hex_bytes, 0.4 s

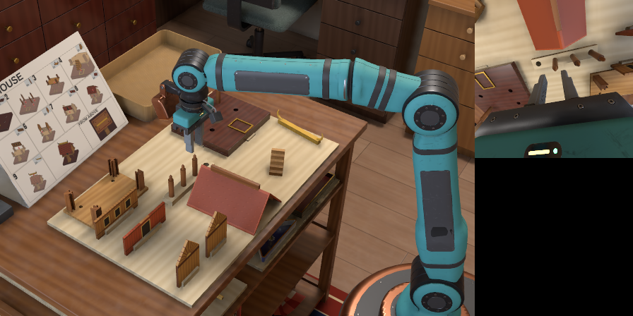R -85 1126 1389, 0 100 1, -56 1 -83, 29. Base. Camera 2116, 1 64 76, 100 -2 0

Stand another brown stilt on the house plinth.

808812841800800800BD3800800800
